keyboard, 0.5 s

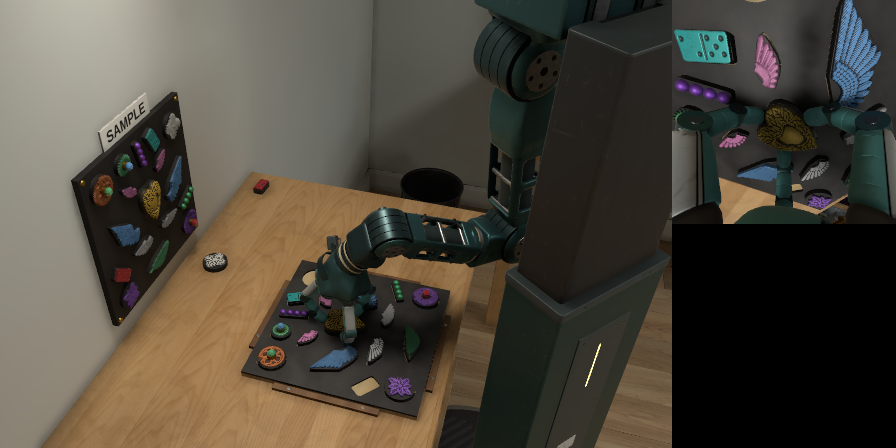R 8 890 861, -3 100 0, 95 3 -31, 51, tips 0 -34 143, 29 17 140, -29 17 141. Base. Camera 906, 0 61 79, 100 0 0

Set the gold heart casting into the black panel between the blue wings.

> r6 z2 thumb 0 -8 4 index 8 6 5 middle -8 6 5
